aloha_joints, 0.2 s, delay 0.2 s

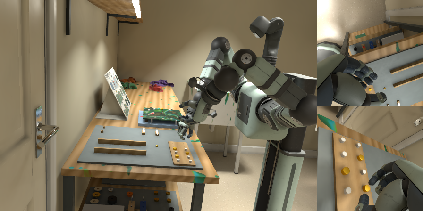R joints 149 -9 39 124 7 11 -10, 396 62 67, 0 0 -100, 73 68 0, 11, tips 14 23 90, 15 57 91, 6 36 62, -8 34 55. L joints 145 72 68 93 84 -38 66, 473 336 267, 56 -79 -24, 14 -19 97, 25, tips 12 -21 105, 18 -58 106, 4 -58 106, -10 -58 102. Torso joints 622. Base. Camera 622 1201 500, -8 -97 -24, -99 5 9
[2.537, 1.258, 1.181, 1.618, 1.472, -0.667, 1.149, 0.31, 0.012, -0.021, 0.105, 0.018, -0.058, 0.106, 0.004, -0.058, 0.106, -0.010, -0.058, 0.102, 2.602, -0.163, 0.680, 2.164, 0.125, 0.199, -0.174, 0.14, 0.014, 0.023, 0.090, 0.015, 0.057, 0.091, 0.006, 0.036, 0.062, -0.008, 0.034, 0.055, 0.622, 0.000, 0.000, 0.000]

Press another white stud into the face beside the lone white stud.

[2.540, 1.258, 1.182, 1.619, 1.475, -0.667, 1.150, 0.31, 0.012, -0.020, 0.105, 0.018, -0.058, 0.106, 0.004, -0.058, 0.106, -0.010, -0.058, 0.102, 2.487, -0.211, 0.702, 2.138, 0.182, 0.292, -0.167, 0.14, 0.014, 0.022, 0.090, 0.015, 0.057, 0.091, 0.006, 0.037, 0.062, -0.008, 0.034, 0.055, 0.622, 0.000, 0.000, 0.000]
